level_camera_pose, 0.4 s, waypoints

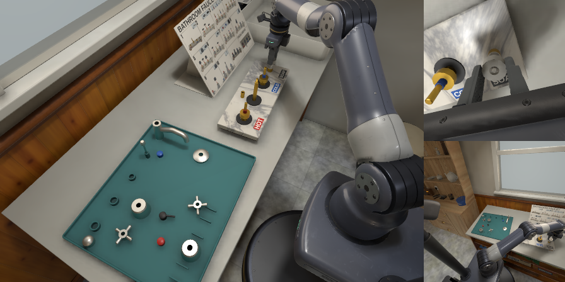R 231 651 884, -1 100 1, 51 0 86, 33. Base. Camera 749, -1 81 59, 100 2 0
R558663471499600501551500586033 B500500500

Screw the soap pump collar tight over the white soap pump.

R558665471499600501551500586000
